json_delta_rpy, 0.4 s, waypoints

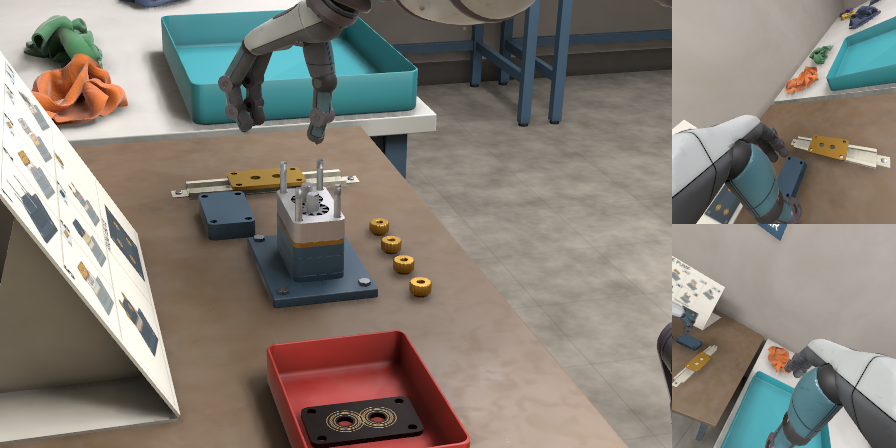R 545 -429 444, 0 0 -100, 100 0 0, 119, tips 21 -14 152, 30 130 154, 6 130 155. L 722 21 140, 3 -3 -100, -82 57 -4, 70, tips 22 -15 153, 33 -104 155, 9 -107 154. Camera 837 1342 585, -12 -91 -40, -99 13 1

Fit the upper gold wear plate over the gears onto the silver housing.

{"right": {"position": {"x": 0.1, "y": -0.1, "z": 0.2}, "rotation": {"roll": 0.1, "pitch": 0.0, "yaw": 0.0}}, "left": {"position": {"x": 11.1, "y": -96.1, "z": -51.3}, "rotation": {"roll": 0.3, "pitch": 0.3, "yaw": -28.9}, "grip": 0.65, "thumb": {"thumb_x": 0.1, "thumb_y": 5.5, "thumb_z": -0.1}, "index": {"index_x": 0.0, "index_y": -3.6, "index_z": 0.0}, "middle": {"middle_x": 0.0, "middle_y": -1.0, "middle_z": 0.0}}}
